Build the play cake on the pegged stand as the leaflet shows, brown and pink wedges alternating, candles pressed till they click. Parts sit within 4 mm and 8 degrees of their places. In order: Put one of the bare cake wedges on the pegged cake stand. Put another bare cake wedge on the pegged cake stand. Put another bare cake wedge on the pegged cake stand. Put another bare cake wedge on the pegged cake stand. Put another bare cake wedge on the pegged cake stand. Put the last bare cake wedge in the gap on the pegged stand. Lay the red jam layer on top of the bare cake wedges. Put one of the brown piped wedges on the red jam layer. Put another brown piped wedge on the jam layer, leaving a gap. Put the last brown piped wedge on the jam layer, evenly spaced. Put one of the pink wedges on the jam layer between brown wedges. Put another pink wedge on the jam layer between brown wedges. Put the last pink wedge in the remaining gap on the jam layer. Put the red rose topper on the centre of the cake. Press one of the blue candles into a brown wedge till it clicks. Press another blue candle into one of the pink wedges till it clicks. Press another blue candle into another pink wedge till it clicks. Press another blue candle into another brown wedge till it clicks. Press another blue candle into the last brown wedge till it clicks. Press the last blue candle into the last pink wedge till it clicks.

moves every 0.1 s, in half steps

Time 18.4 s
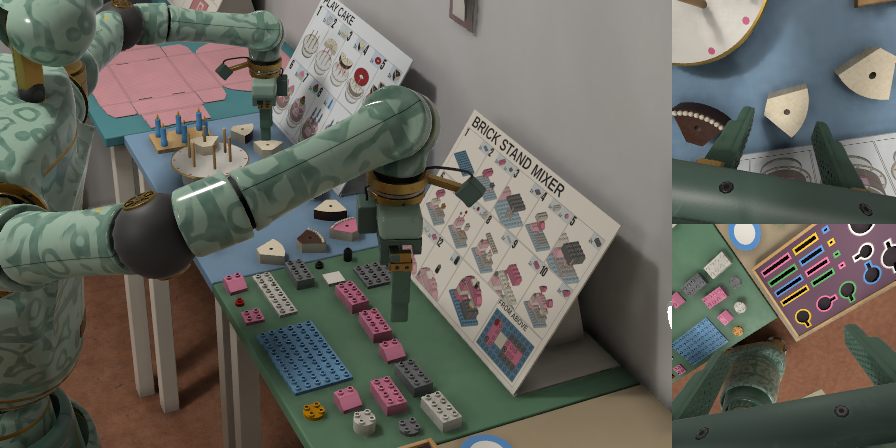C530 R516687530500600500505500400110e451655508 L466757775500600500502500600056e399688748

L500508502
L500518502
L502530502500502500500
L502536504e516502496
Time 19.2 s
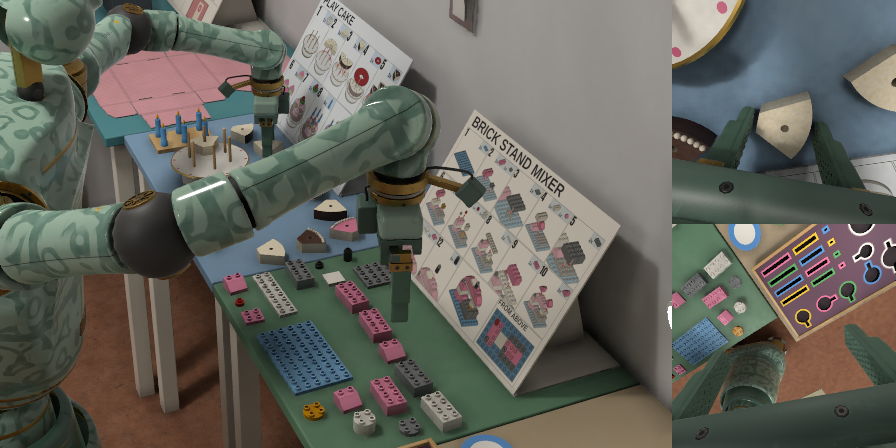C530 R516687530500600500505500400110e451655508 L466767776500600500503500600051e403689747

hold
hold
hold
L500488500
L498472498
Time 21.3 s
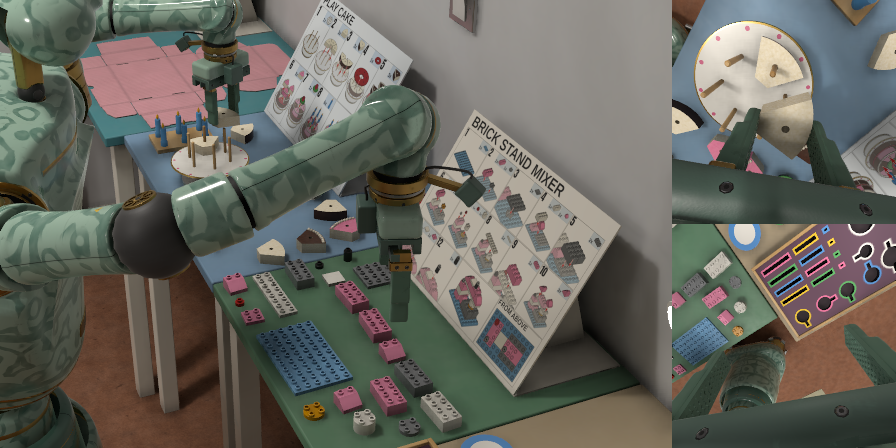C530 R516687530500600500505500400110e451655508 L446739756500600500567500574045e373688749

L498508500
L498508500
L500508500
L500510500
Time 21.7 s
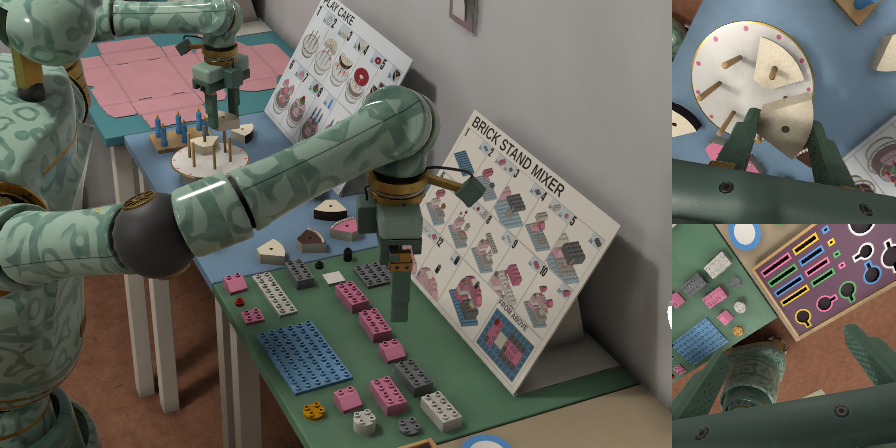C530 R516687530500600500505500400110e451655508 L446741756500600500567500574045e373688749

L500510500
L498508500
L500508500
hold
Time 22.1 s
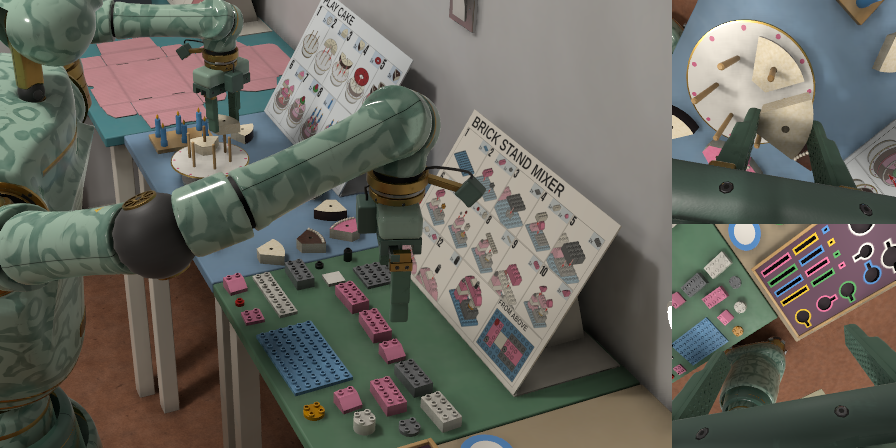C530 R516687530500600500505500400110e451655508 L446743756500600500567500574045e373688749

hold
L498500500
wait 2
L500510500
L500522500
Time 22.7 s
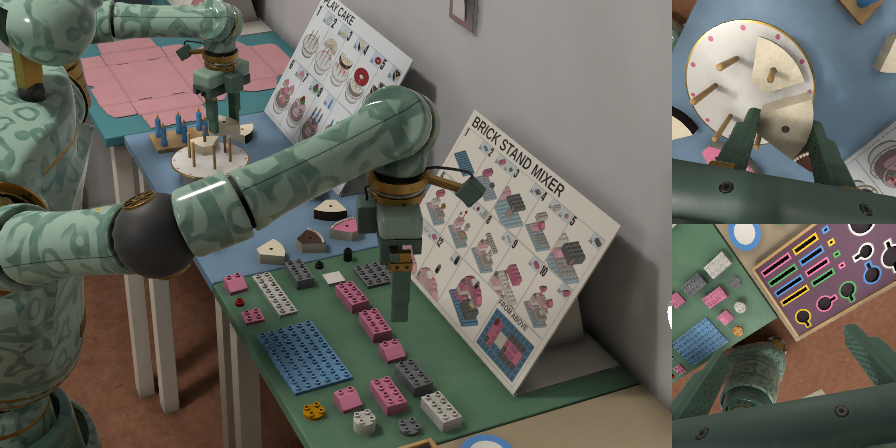C530 R516687530500600500505500400110e451655508 L446744756500600500567500574045e373688749

L500530500
L500532500
L500534500
L500534500
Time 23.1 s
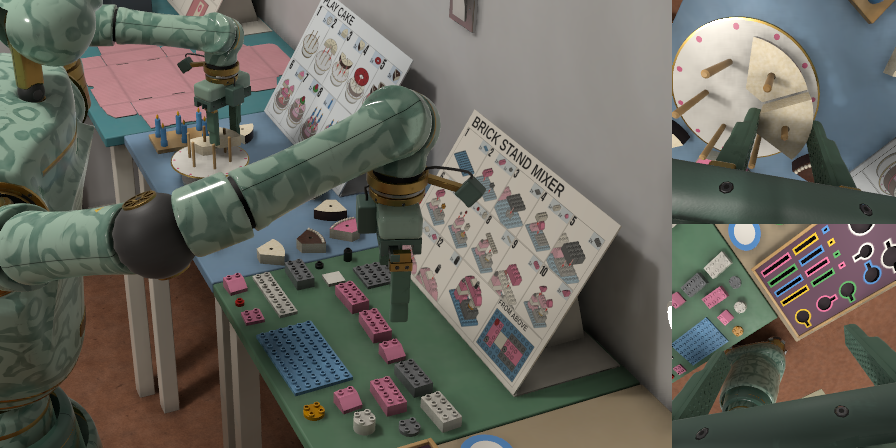C530 R516687530500600500505500400110e451655508 L446750756500600500567500574045e373688749

L498526500
L498516500
L500508500
L500502500500500500511
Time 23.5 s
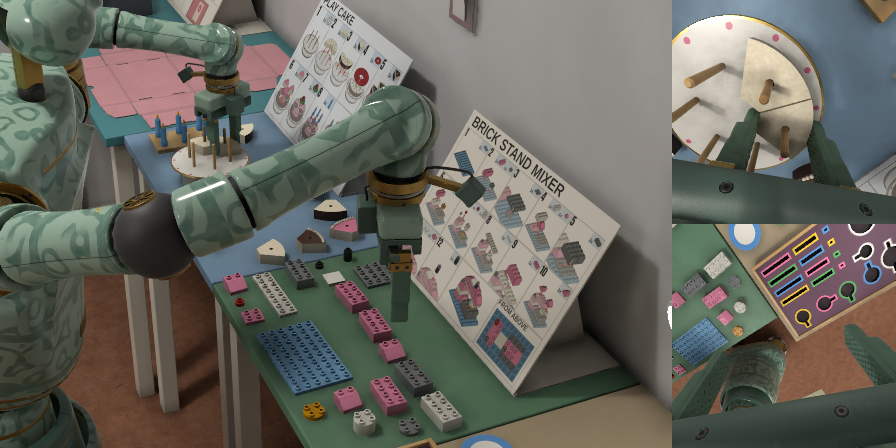C530 R516687530500600500505500400110e451655508 L446756756500600500567500574045e374688749

hold
hold
hold
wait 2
L498490500
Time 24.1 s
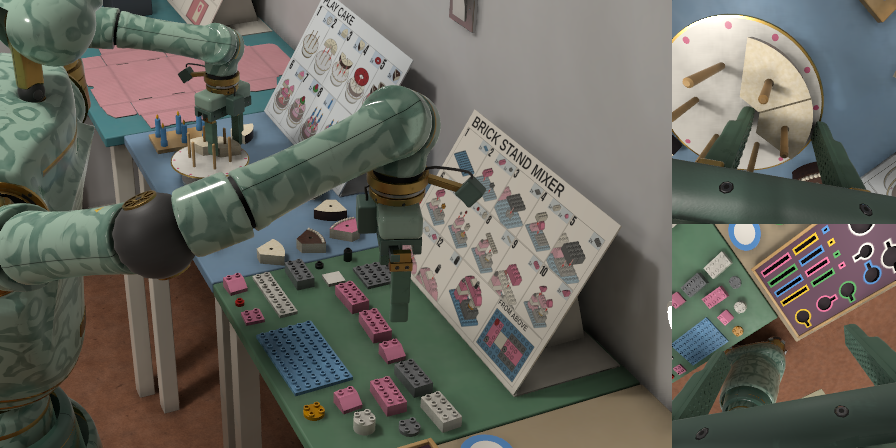C530 R516687530500600500505500400110e451655508 L446756756500600500567500574056e374688749

L498474500
L500448498
L500428500
L500432502500502500500e500500502
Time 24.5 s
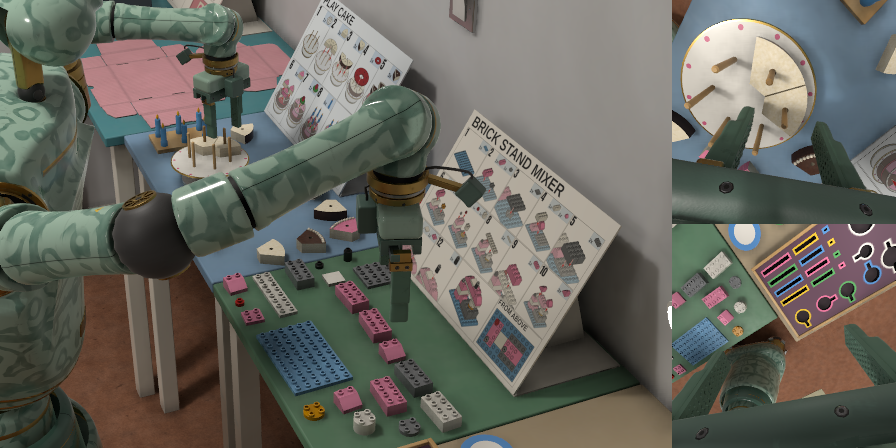C530 R516687530500600500505500400110e451655508 L446744756500600500567500574056e373687749

L499450508500508500500e504504502
L504474530500522502500
L506492554500540500500
L511504575500558500500
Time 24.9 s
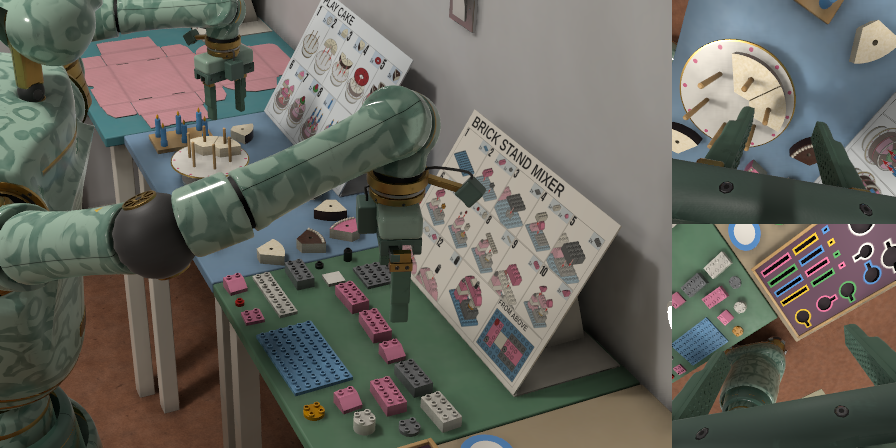C530 R516687530500600500505500400110e451655508 L447739764500600499581500559056e375687749

L513510593502572500500
L514530603502580500500
L513552605502580498500
L512566597502572498500
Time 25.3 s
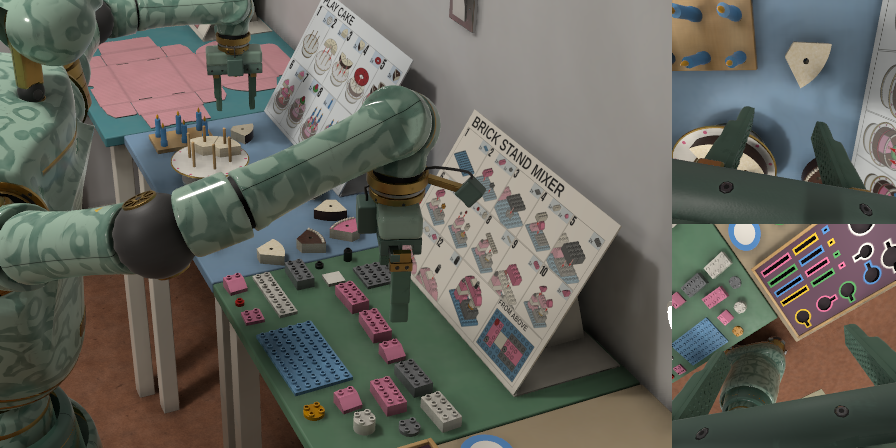C530 R516687530500600500505500400110e451655508 L450747784499600498600501507056e385686750

L510564581504562498500
L507546556504542498500
L504526532504522498500
L500510514504508500500
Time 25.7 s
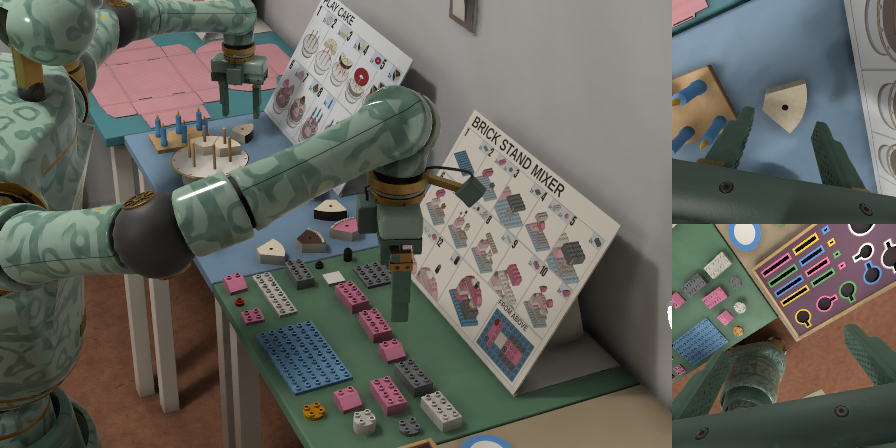C530 R516687530500600500505500400110e451655508 L451756794500600499598500481056e396687749

L498502504
L500500500
hold
L500502500
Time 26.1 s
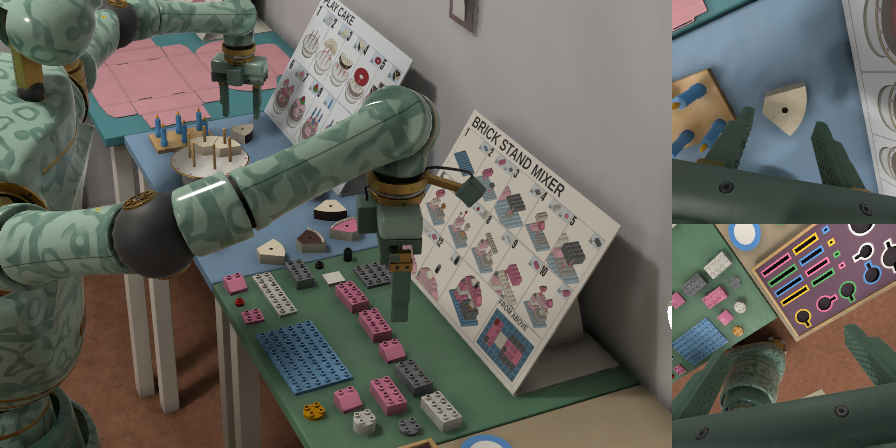C530 R516687530500600500505500400110e451655508 L451756795500600500598500480056e396687749

L498508500
L498518500
L500528500
L502536498
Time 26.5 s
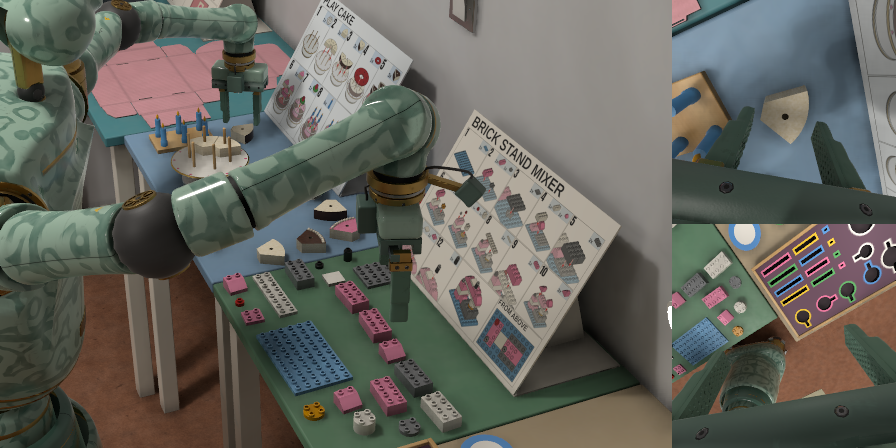C530 R516687530500600500505500400110e451655508 L451760795499600500598501480056e398688749

L500536498
L498530500
L498518500
L500506500500502498484
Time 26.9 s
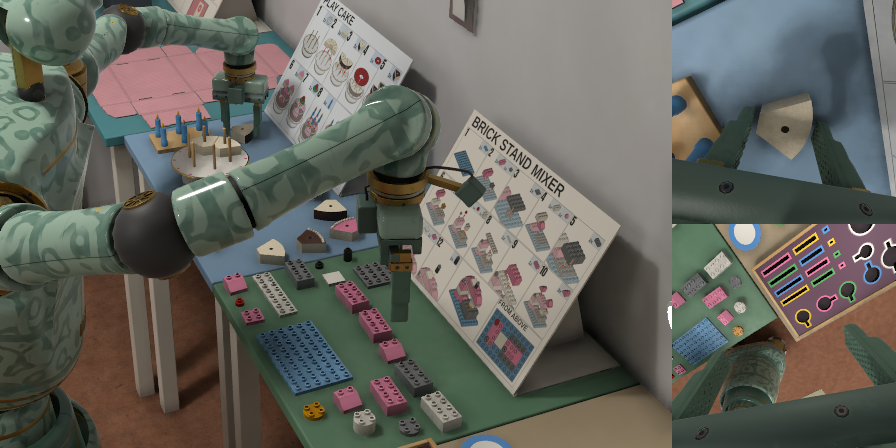C530 R516687530500600500505500400110e451655508 L451767794499600500598501480056e400690748

hold
L498496500500500500500
hold
L500498500
hold
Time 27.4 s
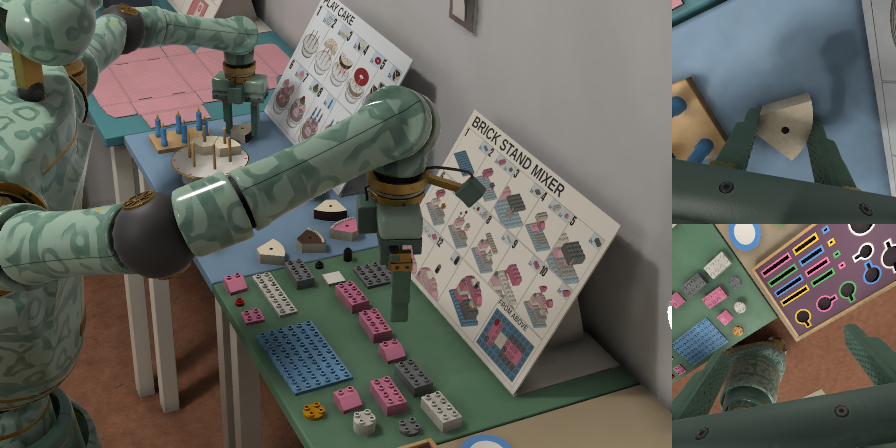C530 R516687530500600500505500400110e451655508 L451767794500600500598500479045e399690748

hold
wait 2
L498490500
L498476498
L499448492
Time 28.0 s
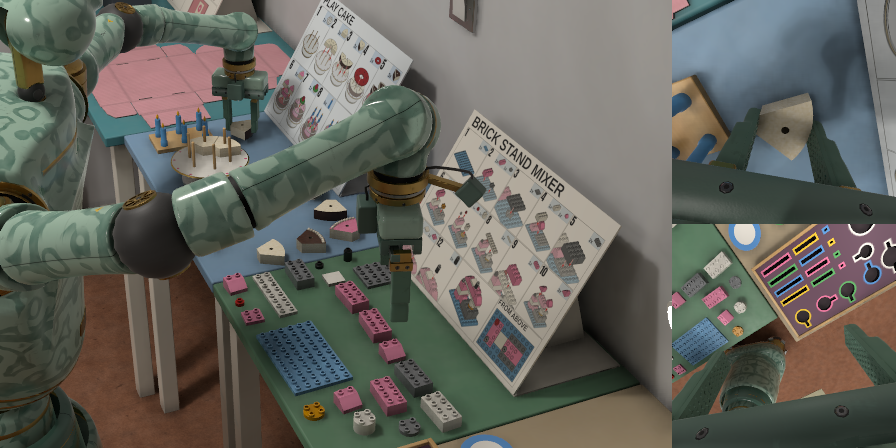C530 R516687530500600500505500400110e451655508 L451763794500600500598500479045e398689748

L498424480
L496408452
L495404422
L494412398
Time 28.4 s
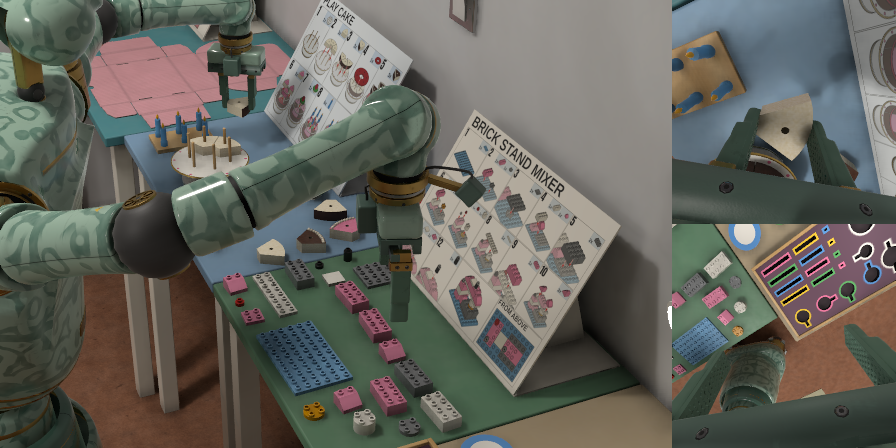C530 R516687530500600500505500400110e451655508 L451747785501600501598500480045e387686750

L492430382e447506498
Re500502498 L491460374e459512497
L491486376496502502500e471512497
L492502386
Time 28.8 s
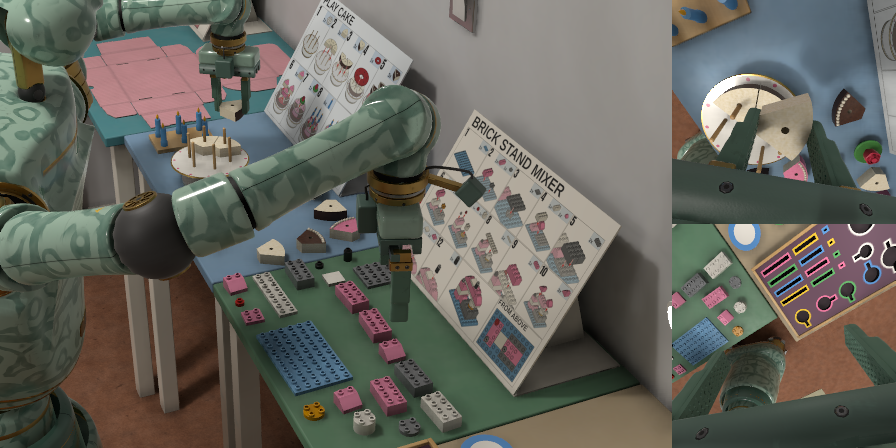C530 R516687530500600500505500400110e451655508 L449737758500600501598500479045e377688749

L493512404
L496512436
L496510464
hold
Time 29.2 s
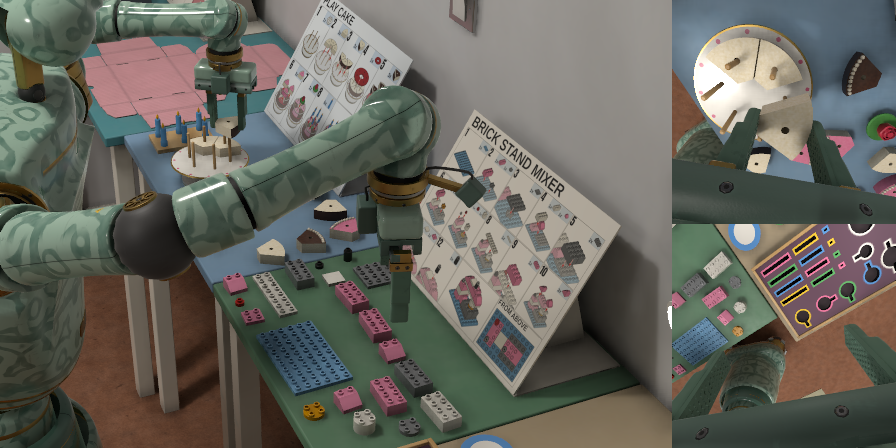C530 R516687530500600500505500400110e451655508 L449739746500600500598500479045e375688749

hold
L500500498
hold
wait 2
L500500500
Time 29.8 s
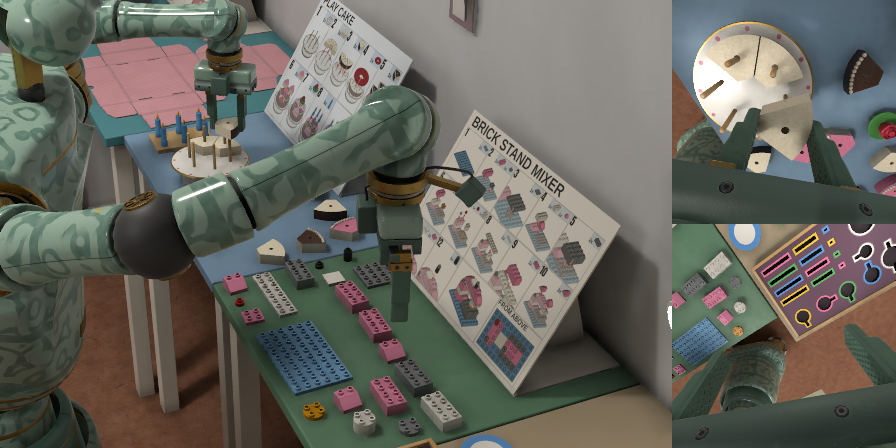C530 R516687530500600500505500400110e451655508 L448739746500600500598500479045e375688749

L500504502
L500508502
L500510500
L500510498
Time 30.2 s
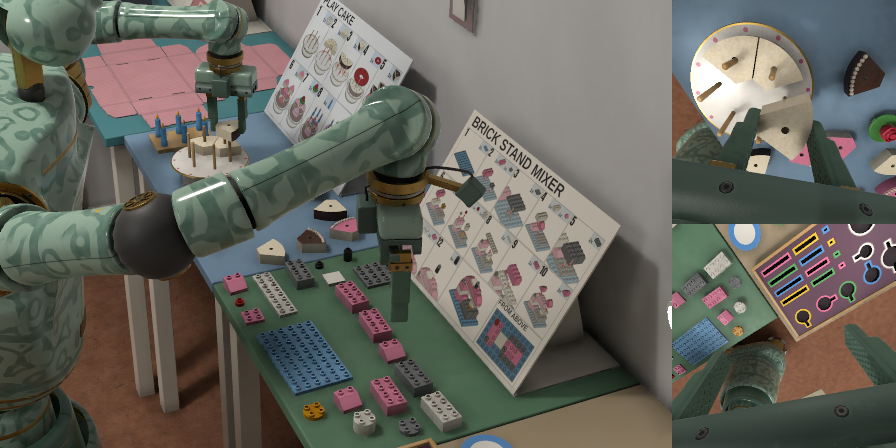C530 R516687530500600500505500400110e451655508 L449741746500600500598500479045e376688749

L500508498
L500508500
L500510500
hold
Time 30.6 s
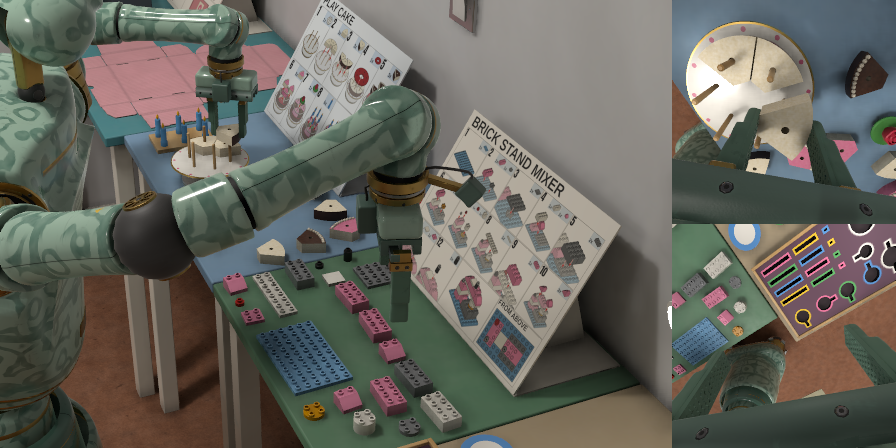C530 R516687530500600500505500400110e451655508 L449743746500600500598500479045e376688749

L500502500
hold
hold
L500510500
L498524500
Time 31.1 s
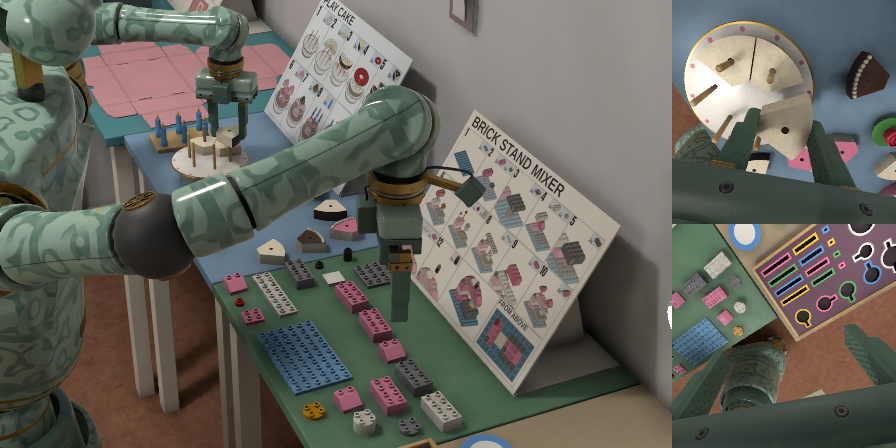C530 R516687530500600500505500400110e451655508 L449744746500600500598500479045e376688749

L500532500
L500534500
L500532498
L500532498
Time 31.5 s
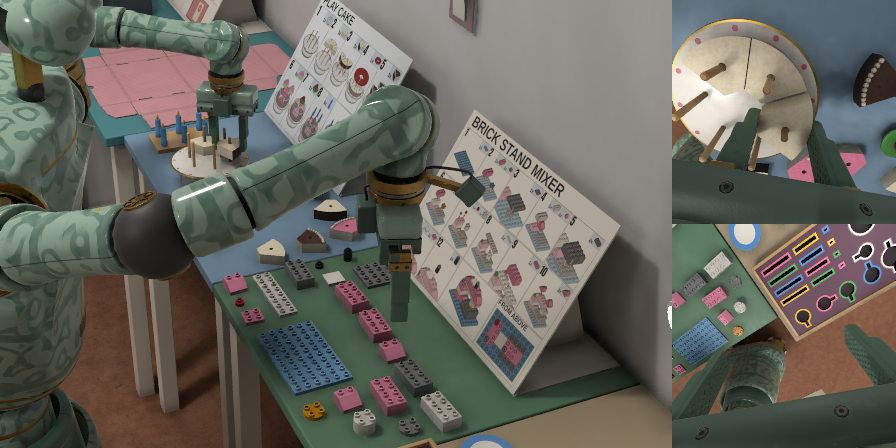C530 R516687530500600500505500400110e451655508 L449752746500600500598500479045e376688749

L500526500
L500518500500500498500
hold
L500502500500500500511
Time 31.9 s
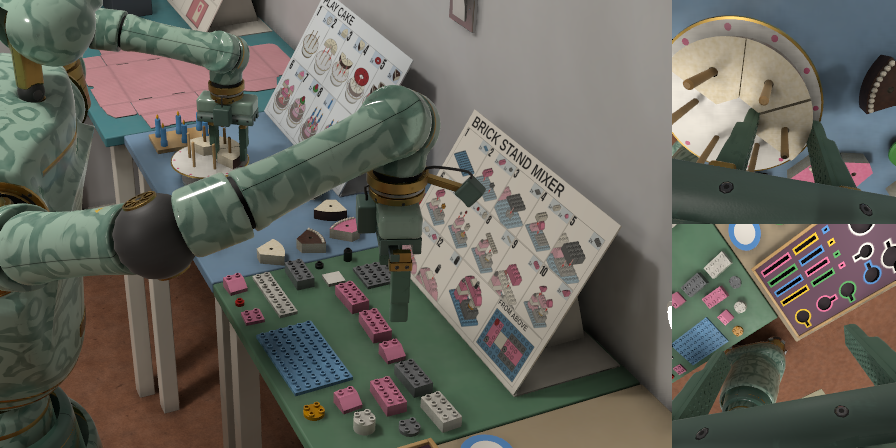C530 R516687530500600500505500400110e451655508 L449756746500600500598500479045e377688749

hold
hold
hold
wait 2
L498488500
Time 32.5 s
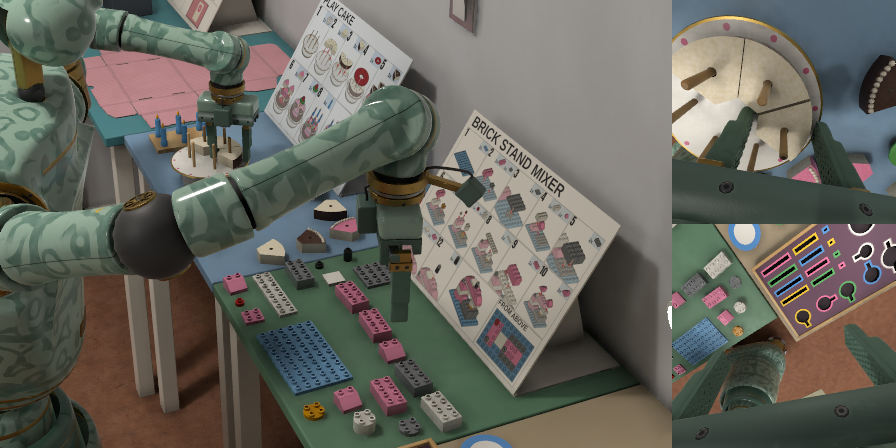C530 R516687530500600500505500400110e451655508 L449756746500600500598500479056e377688749

L498474500
L498446500
L500426498
L502428496e500500500
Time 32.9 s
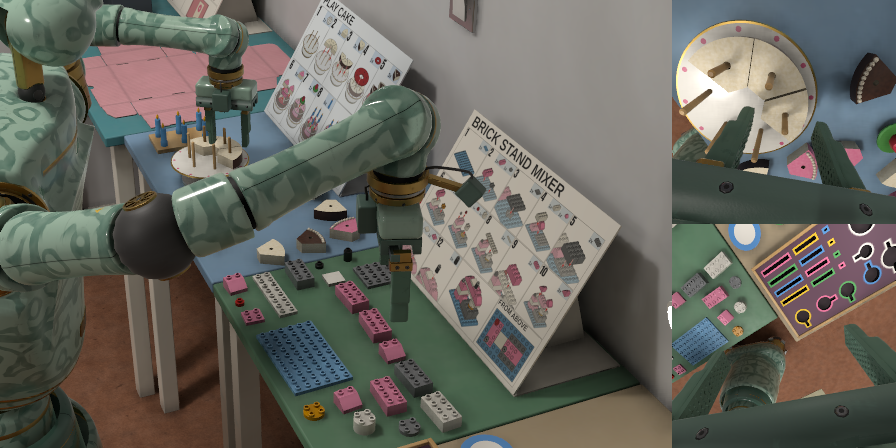C530 R516687530500600500505500400110e451655508 L449748746500600500598500479056e376688749

L503444488500498500500e506502501
L510468465500492500500
L521486437500484500500
L529498408500478502500
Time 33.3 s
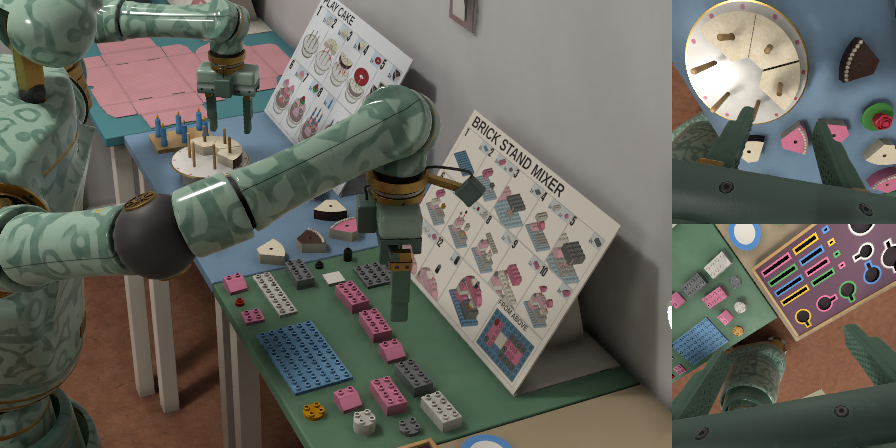C530 R516687530500600500505500400110e451655508 L450738741501600500599499483056e379687749

L535498387500474502500
L538500379500472500500e581484500
L538500377500472500500e590478495
L538502377498472500500e599476486
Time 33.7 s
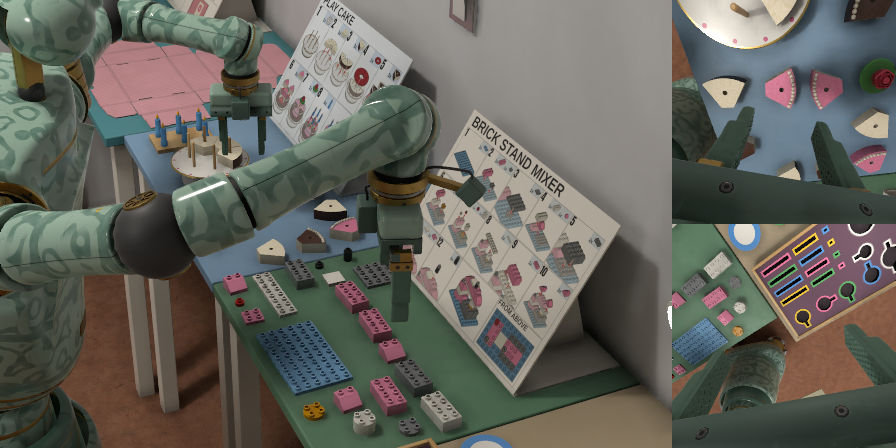C530 R516686530500600500505500400110e451655508 L459738714500600501600500505056e395684749

L540510378498472500500e606478477
L540534378500472500500
L538556381500472498500
L535570389498474498500
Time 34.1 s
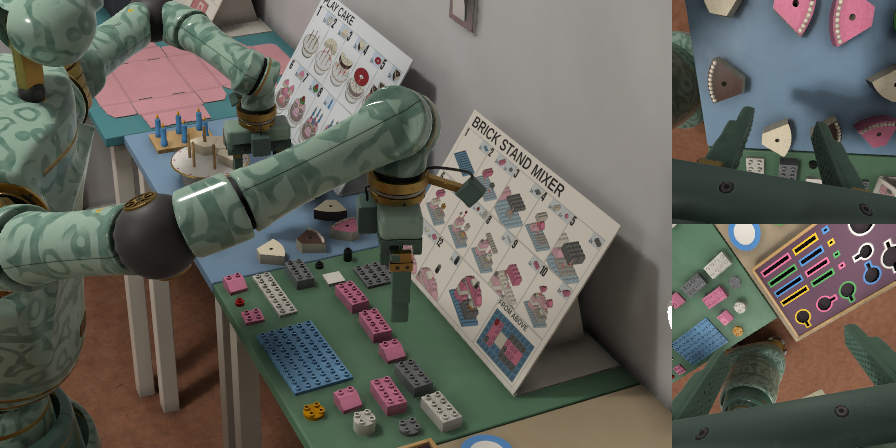C530 R516687530500600500505500400110e451655508 L467745688500600501597500525056e419681742

L531570406498480498500
L521550437498486498500
L510528467498492498500
L503510488
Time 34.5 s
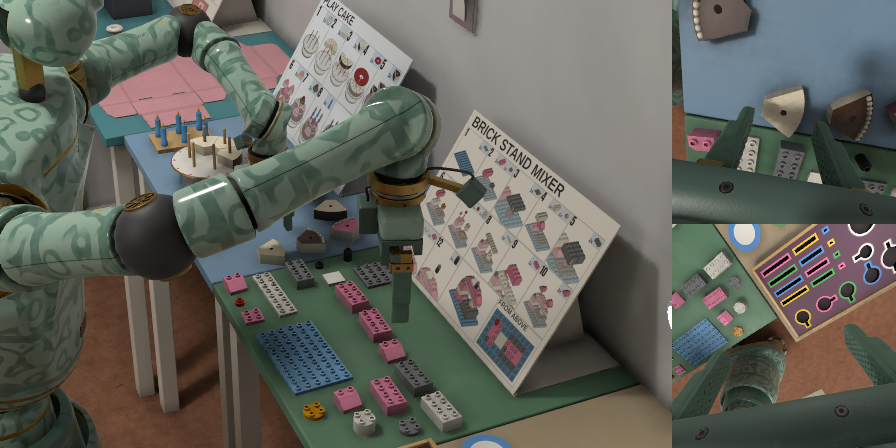C530 R516687530500600500505500400110e451655508 L471756674500600500593500536056e433684734

hold
hold
hold
L500508500
L500518500
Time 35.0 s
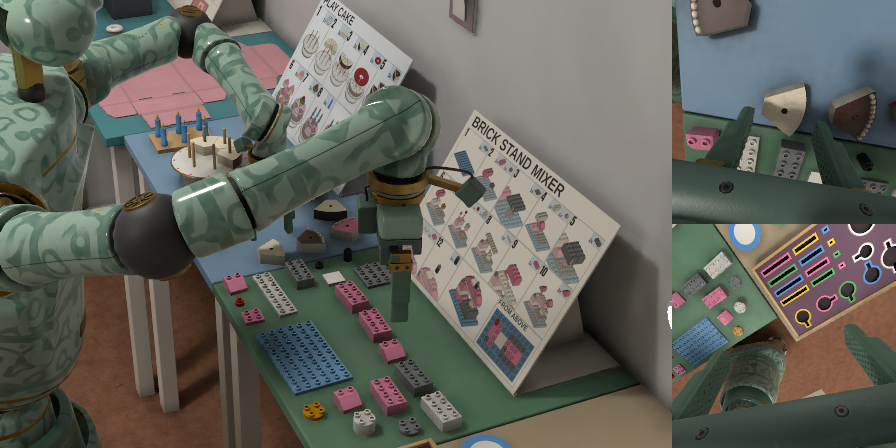C530 R516687530500600500505500400110e451655508 L472757673500600500593500536056e433685733

L500530500
L500536498502502500500
L498536498
L500530500
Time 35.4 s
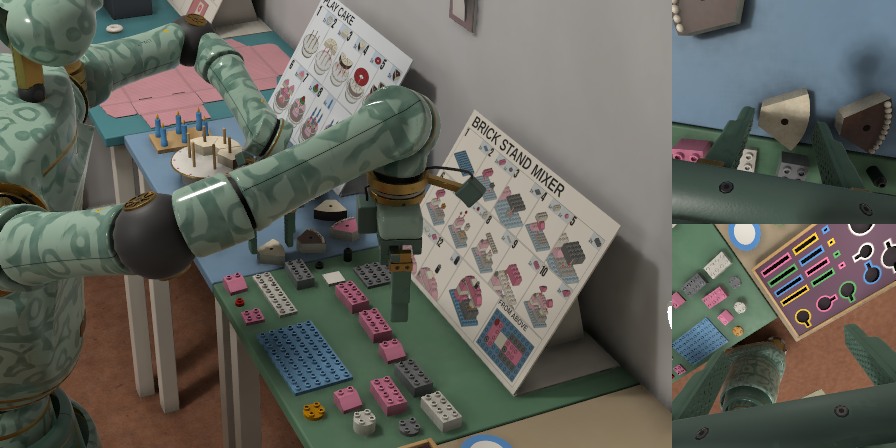C530 R516687530500600500505500400110e451655508 L472764673500600501594500535056e434689732

L500518502
L498508500498500500484
L498500500
L500496500
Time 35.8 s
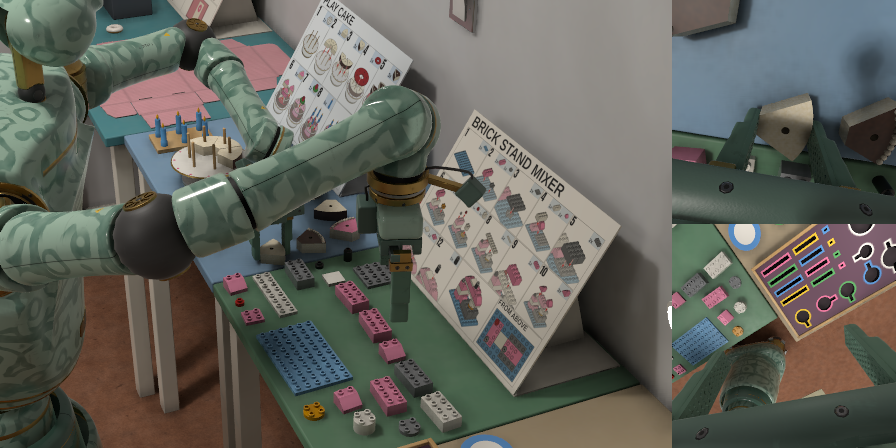C530 R516687530500600500505500400110e451655508 L472767673499600500594501535045e434690732

hold
hold
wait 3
L498490500
L498478500
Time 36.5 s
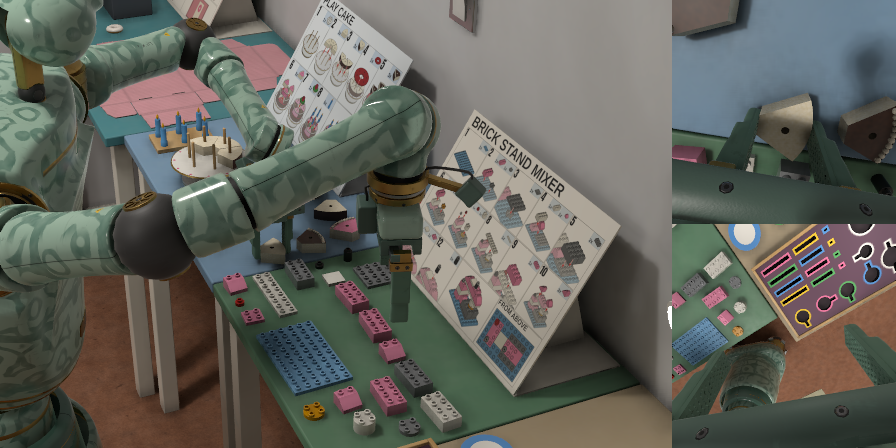C530 R516687530500600500505500400110e451655508 L472766673500600500594500535045e434690732

L498452500
L498428500
L495410507500506500500
L490406519500514500500
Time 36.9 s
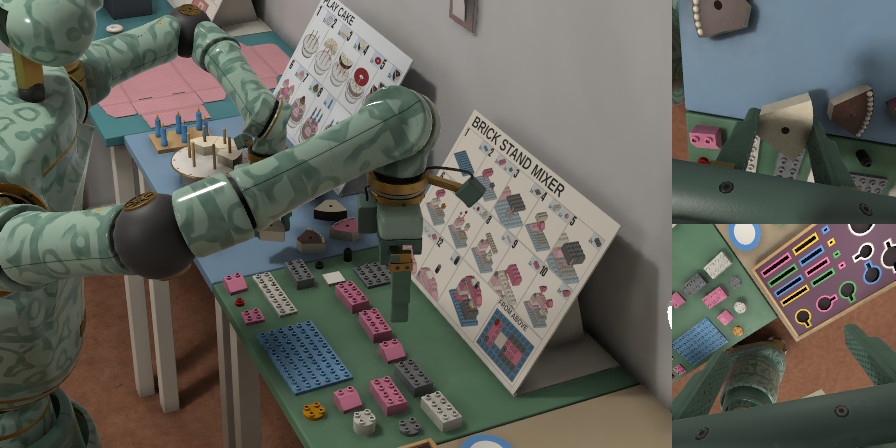C530 R516687530500600500505500400110e451655508 L471753674500600500594500534045e432683734

L477412545500532500500
L464424569502550502500
L454450590502566502500
L452476600500574502500
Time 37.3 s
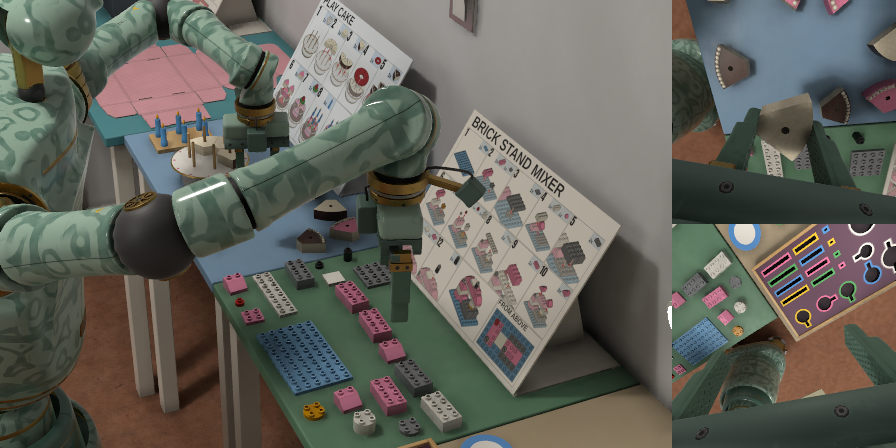C530 R516687530500600500505500400110e451655508 L466738684501600500600499508045e417679743

L448494607500576502500
L448498607500578500500
L448500607502578500500
L448502607502578500500
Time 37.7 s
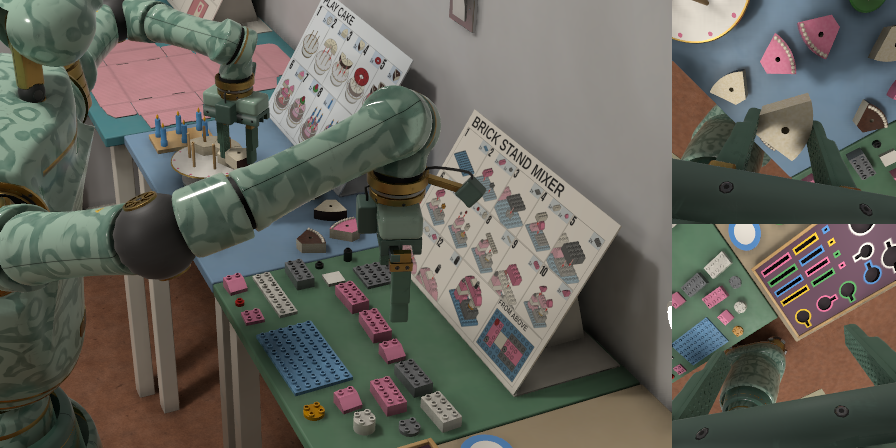C530 R516687530500600500505500400110e451655508 L455736709501600499585499448045e393684749

L448502607502578500500
L448504607500576500500
L453510594500568500500e425520493
L463516577502556500500e445520493
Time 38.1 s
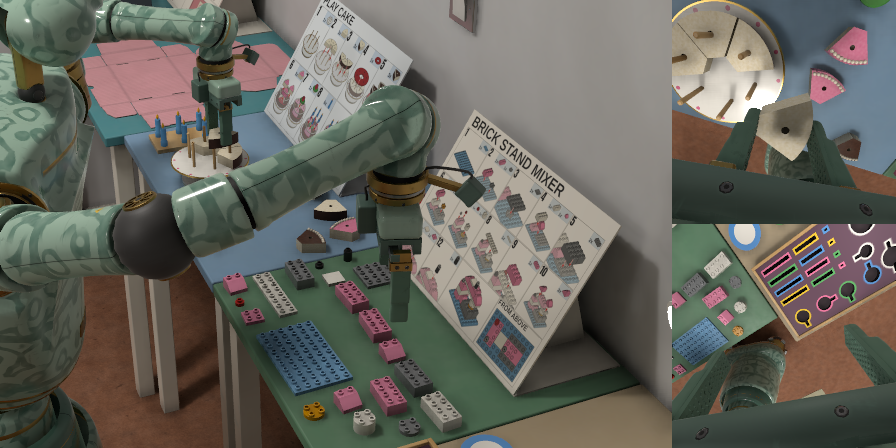C530 R515687530500600500505500400110e451655508 L445737731501600499546499411045e374688749

L476516549502536500500
L487510526502518500500
L493504511
L498500504500502500500
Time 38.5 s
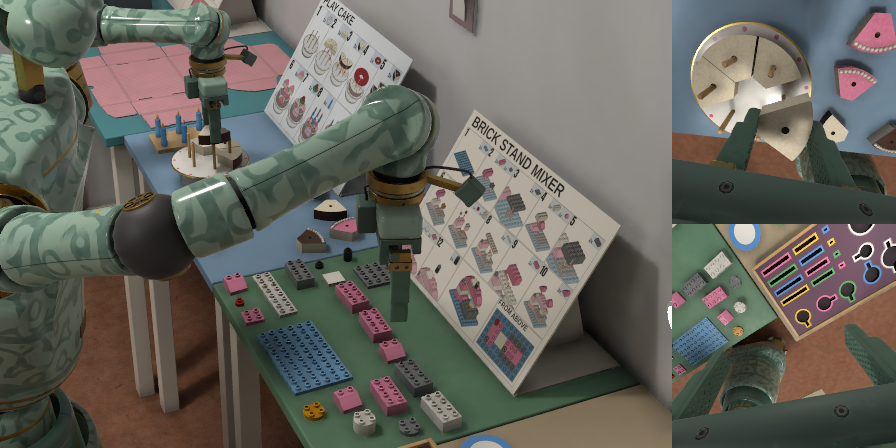C530 R516687530500600500505500400110e451655508 L442740738500600500530500405045e369689748

hold
hold
hold
L500502498
L500506498
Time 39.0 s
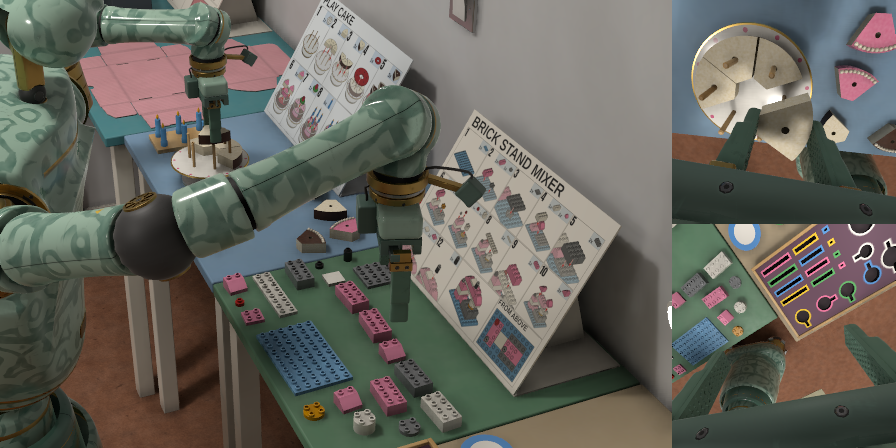C530 R516687530500600500505500400110e451655508 L442740738500600500530499405045e369689748

L500510500
L500510500
L500510500
L498508500
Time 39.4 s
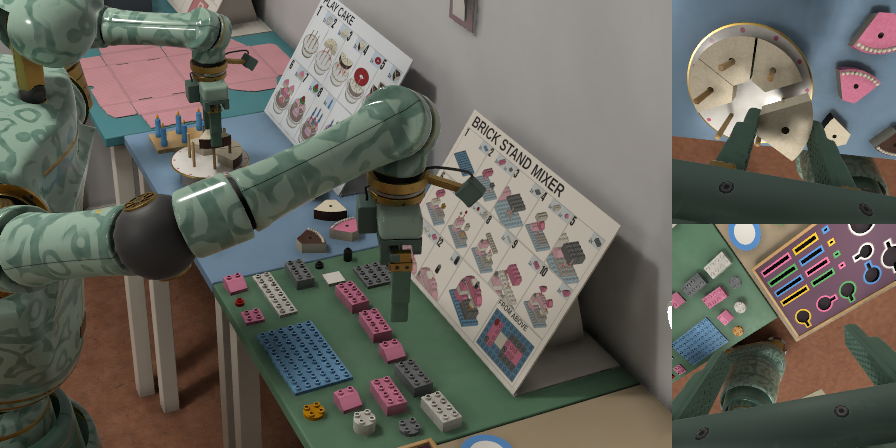C530 R516687530500600500505500400110e451655508 L442742738500600500530500405045e369689748

L498508500
L500508498
L500506498
hold
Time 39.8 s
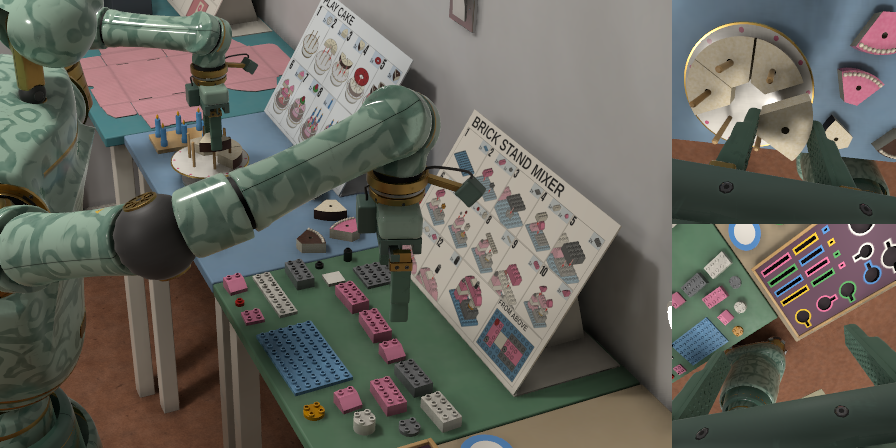C530 R516687530500600500505500400110e451655508 L442744738500600500530500405045e369690748

hold
hold
L498510498
L498522498
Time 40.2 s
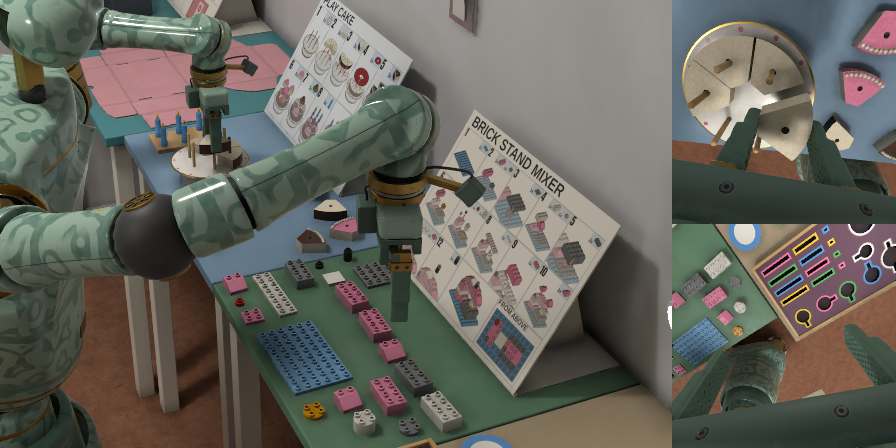C530 R516687530500600500505500400110e451655508 L442745738500600500530500405045e369690748

L500530498
L500534498
L500534498500500500500
L500532498
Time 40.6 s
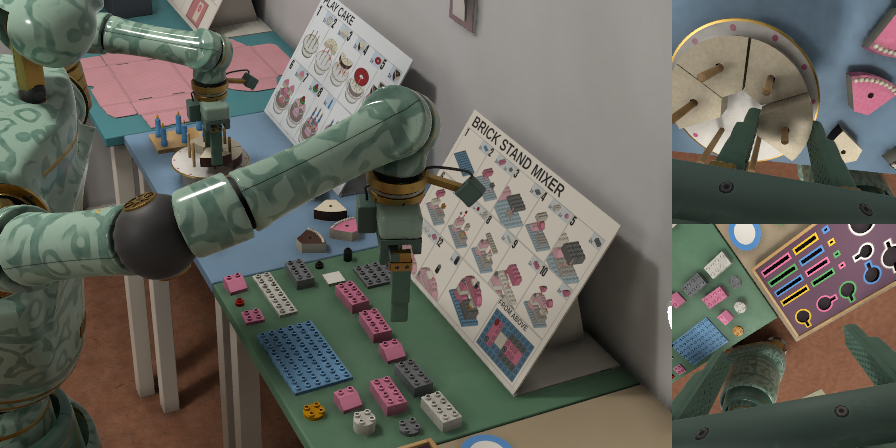C530 R516687530500600500505500400110e451655508 L442752738500600500530500405045e370690748

L500526498
L500518498
L500508498
L500502498500500500511
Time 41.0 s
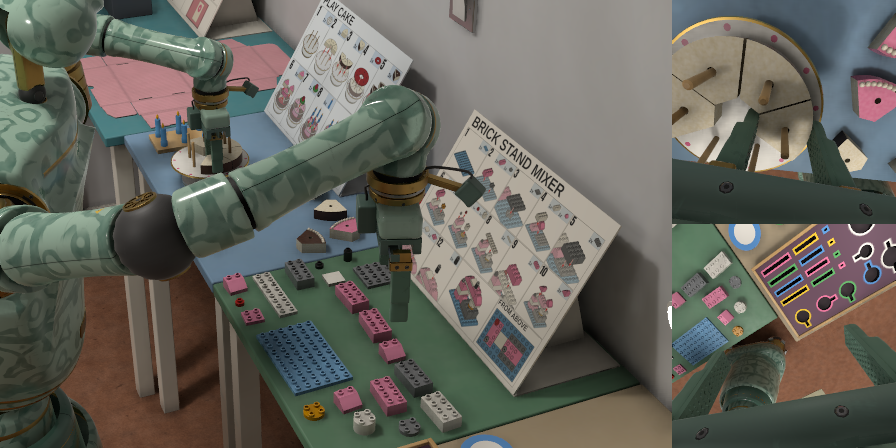C530 R516687530500600500505500400110e451655508 L442756738500600500530500405048e370690748

hold
hold
hold
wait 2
L500490500
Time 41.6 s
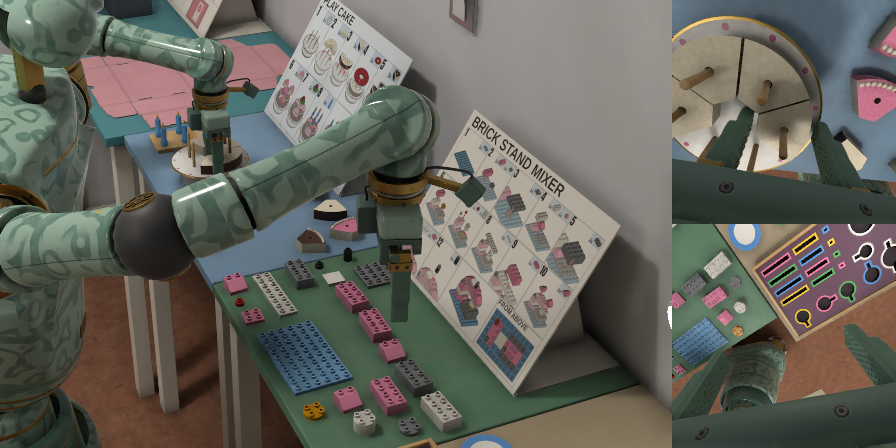C530 R516687530500600500505500400110e451655508 L442756738500600500530500405056e370690748

L498478500
Re502500500 L498456500e492506499
L498438500
L500434500
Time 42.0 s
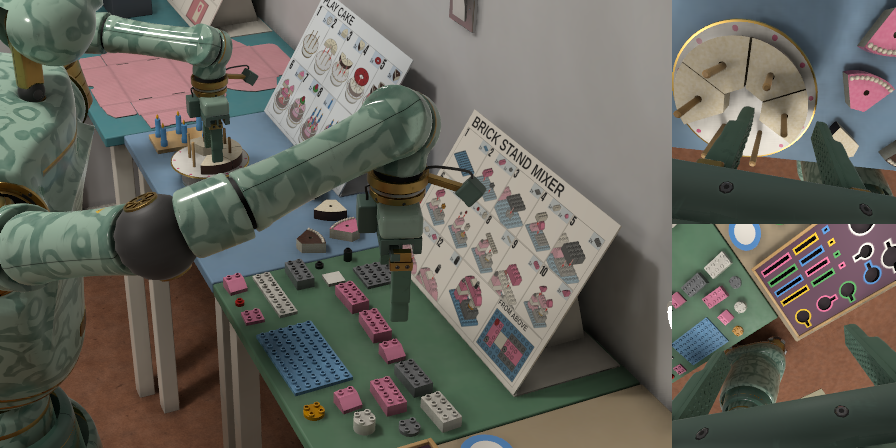C530 R516686530500600500505500400110e451655508 L442747738500600500530500405056e369690748

L497446494
L497468478
L493488459
L486504433500502500500
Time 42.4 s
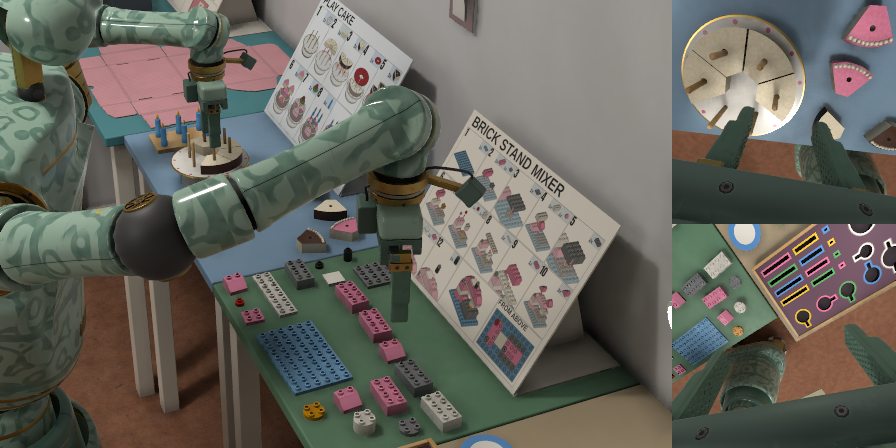C530 R516687530500600500505500400110e451655508 L441740734500600500530500405056e369689748

L481516412
L482536403e517502504
Re498496500 L483554411498502500500
L488562437
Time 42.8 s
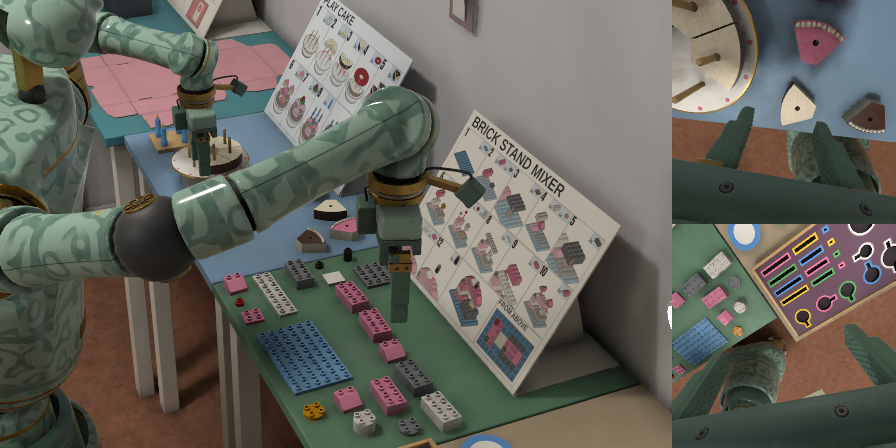C530 R516687530500600500505500400110e451656508 L438746717500600501529501404056e373689749

L492556465
L494542485
L499522494
L500508498
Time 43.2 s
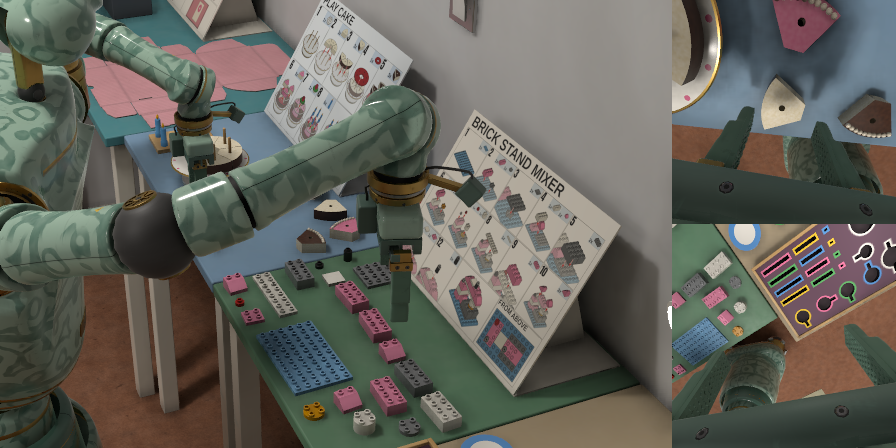C530 R516687530500600500505500400110e451655508 L437756710500600500528500404056e376688749

hold
hold
hold
L500508502
